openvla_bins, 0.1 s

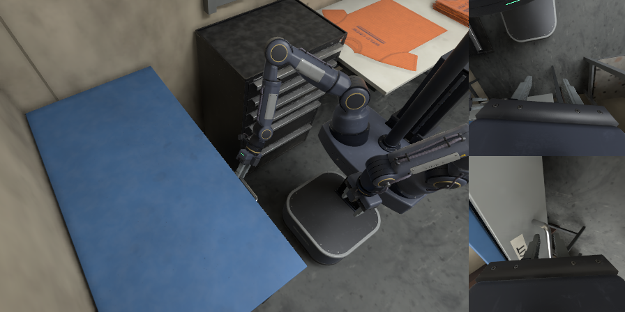R 25 84 1230, -42 85 33, 61 0 79, 28. L 395 163 943, -2 55 83, 33 79 -52, 61. Base. Camera 1836, 2 -55 -83

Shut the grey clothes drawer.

136 115 124 129 130 127 144 128 128 128 128 128 128 140 128 128 128
